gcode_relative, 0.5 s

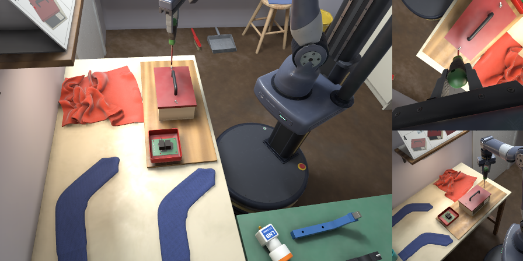R 409 -337 290, -1 -2 -100, 83 56 -2, 32. Base. Camera 857 418 843, -38 -47 -80, -83 55 8

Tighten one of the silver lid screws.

G91 G1 X1.3 Y1.6 Z-6.5 A0.0 B0.0 C0.0 S0.3
